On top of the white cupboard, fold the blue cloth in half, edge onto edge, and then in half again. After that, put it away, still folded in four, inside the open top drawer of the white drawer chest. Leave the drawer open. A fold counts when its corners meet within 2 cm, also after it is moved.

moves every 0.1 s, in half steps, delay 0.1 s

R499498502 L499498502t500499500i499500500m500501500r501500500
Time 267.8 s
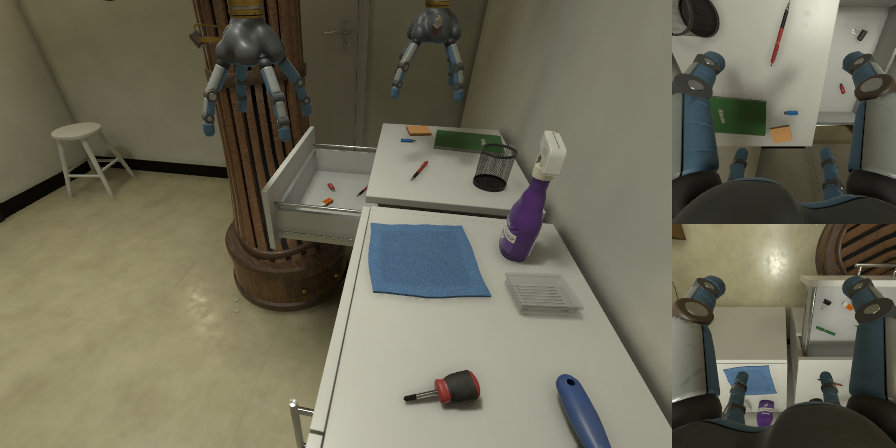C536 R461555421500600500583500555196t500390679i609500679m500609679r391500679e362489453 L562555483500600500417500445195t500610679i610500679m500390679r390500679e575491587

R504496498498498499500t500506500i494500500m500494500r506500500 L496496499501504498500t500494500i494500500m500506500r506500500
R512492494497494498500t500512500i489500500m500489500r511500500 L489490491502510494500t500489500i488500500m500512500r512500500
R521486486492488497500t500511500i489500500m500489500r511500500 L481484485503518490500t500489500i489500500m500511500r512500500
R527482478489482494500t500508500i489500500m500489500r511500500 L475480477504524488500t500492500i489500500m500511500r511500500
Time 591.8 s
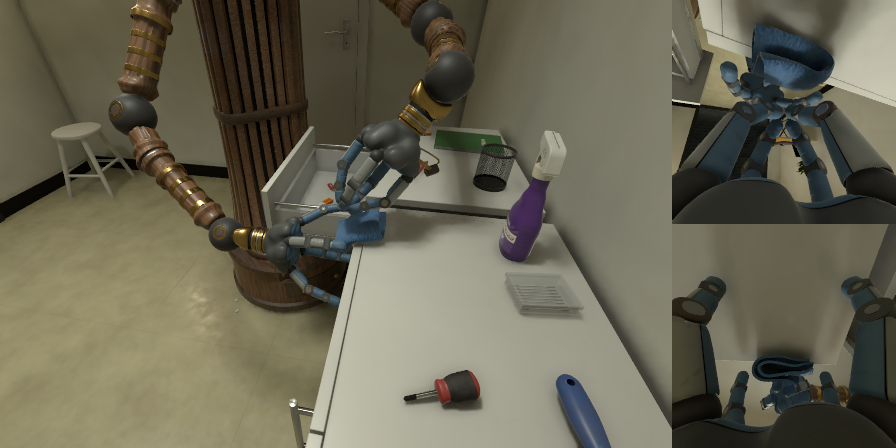C536 R504622389598504480517433572196t500391679i609500679m500610679r391500679e368567464 L507587388440579485571544445013t500516679i516500679m500484679r484500679e564520502

hold
hold
L513496503
L529492502
L534494502
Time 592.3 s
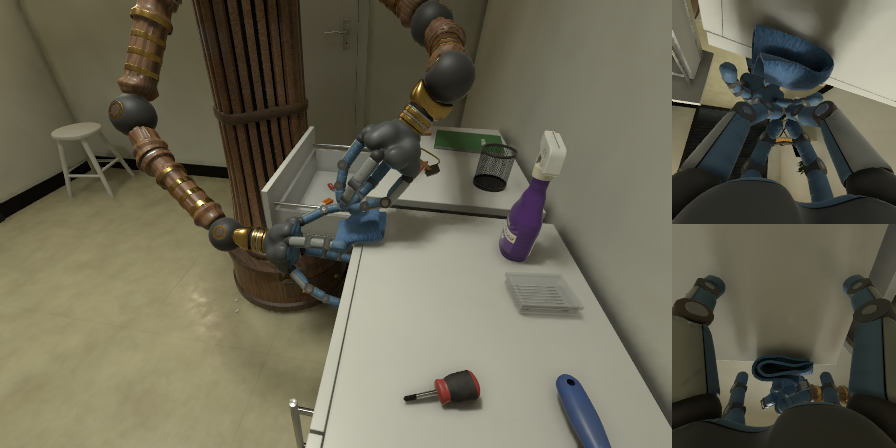C536 R504622389598504480517433572196t500390679i610500679m500610679r390500679e368567464 L508587388440579485571543445013t500516679i516500679m500484679r484500679e564520502

L534502502
L527512501
L519520502
L510526503
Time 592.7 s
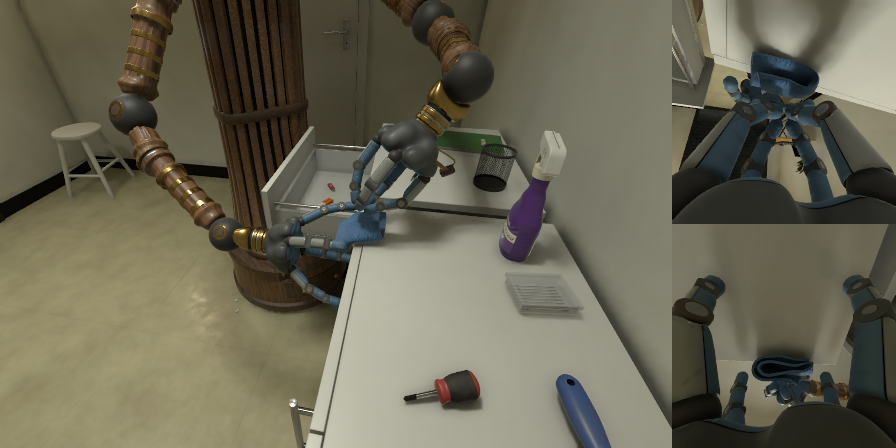C536 R504622389598504480518433572196t500390679i610500679m500610679r390500679e368567464 L515588387440579485571544445013t500516679i516500679m500484679r484500679e564519502

L506526502
L503524502
L503522502
L502516504
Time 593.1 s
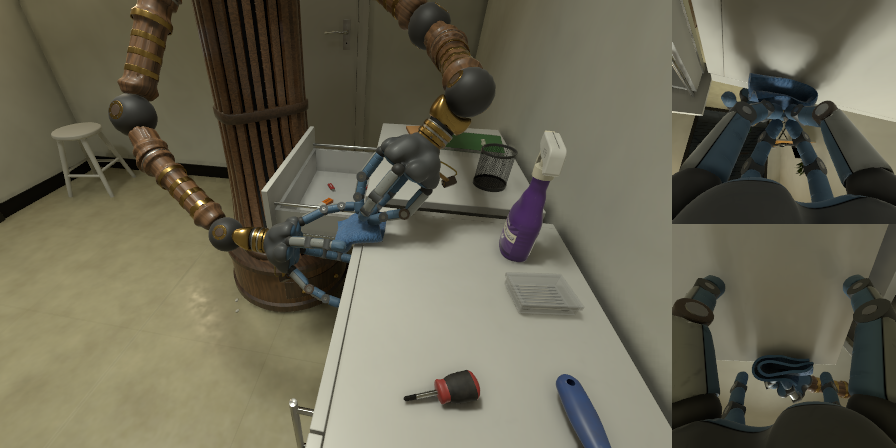C536 R504622389598504480518433572196t500390679i610500679m500610679r390500679e368567464 L517594387440579485571544445013t500516679i516500679m500484679r484500679e562521501

L502508504
L503504502
L503502502t500501500
L506500502
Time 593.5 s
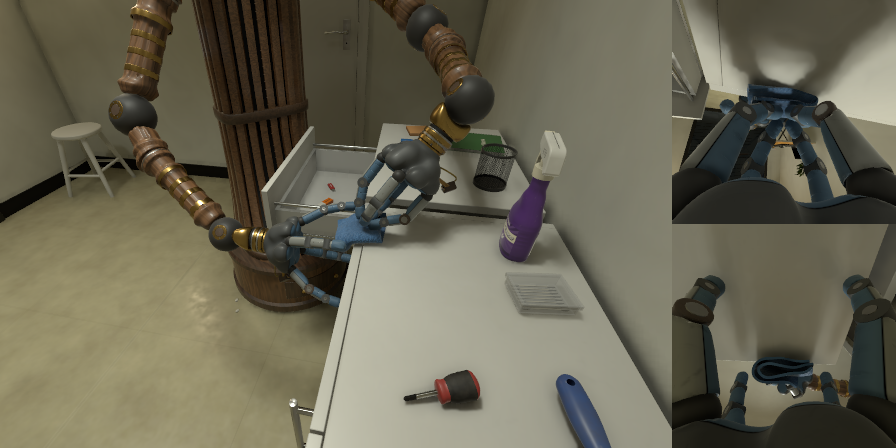C536 R504622389598504480517433572196t500390679i610500679m500610679r390500679e368566464 L517596387440579485571544445012t500515679i516500678m500484679r484500679e561522501

L509498502
L510498500t500502501i501501501
L509500502e495490491
L509500502t500502501
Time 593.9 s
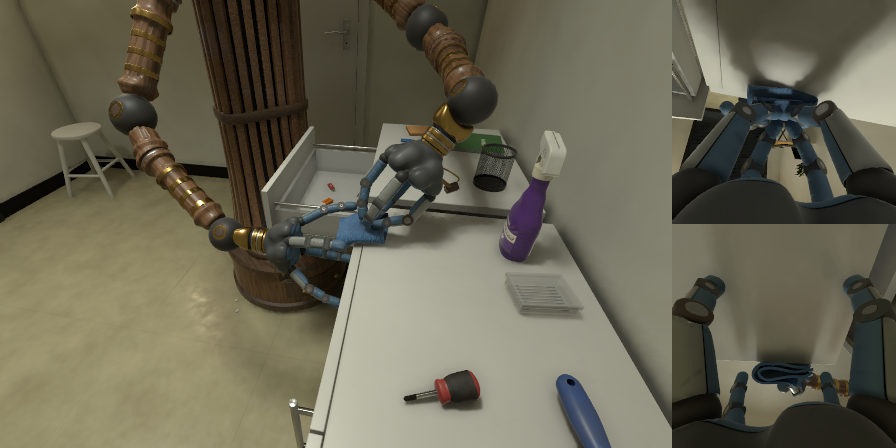C536 R504622389598504480517433572196t500390679i610500679m500610679r390500679e368567464 L519596387440579485571544445012t500515678i516499679m500484679r484500679e560522500

L509498502i502502501
Lt500503502
hold
hold
hold
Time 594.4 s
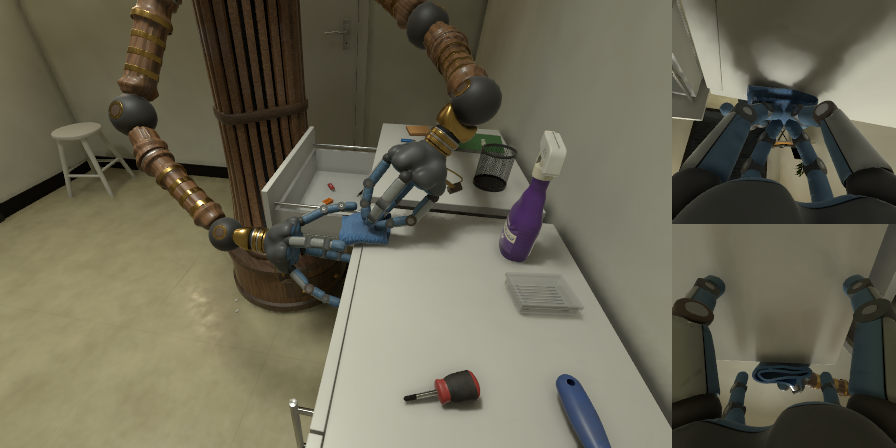C536 R504622389598504480517433572196t500390679i610500679m500610679r390500679e368567464 L520596386440579485571544445013t500516679i516500679m500484679r484500679e561520500

R502496501498500499500t500506500i494500500m500494500r505500500 L502494504i503502501
Rt500512500i488500500m500489500r511500500 L502488504
Rt500511500m500489500r511500500 L500480503
R500496500t500508499i490500499m500489499r510500499 L498472503t500502500i502500500
Rt500505499i497500499m500496499r503500499 L493466502t500500499i500499500
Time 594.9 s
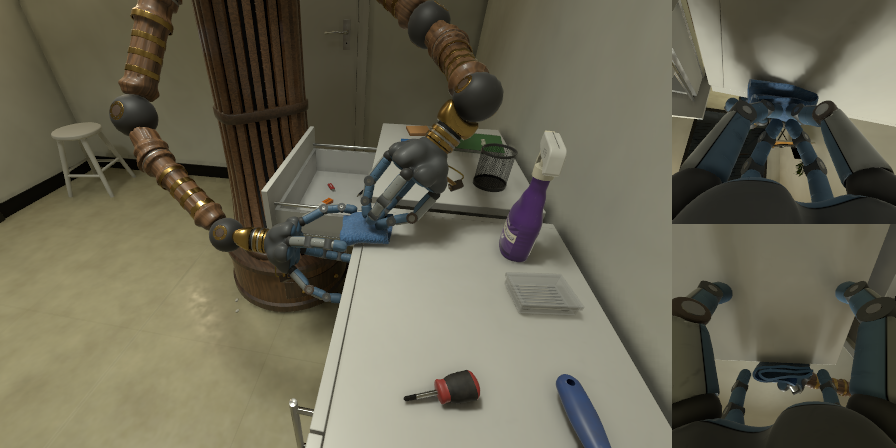C536 R504622389598503480517433573179t500401679i599500680m500599679r401500679e368567464 L520594386440579485571544445014t500518680i518501679m500484679r484500679e562520500

R500496500t500505500i496500500m500496500r504500500 L488464503t500498499i499499500
Rt500498501i494500501m500493501r506500501 L478472505i498499500
R502496501t500510503i476500502m500475502r524500502 L472480506
R503496500t500501500i499500500m500500499r501500500 L469488506
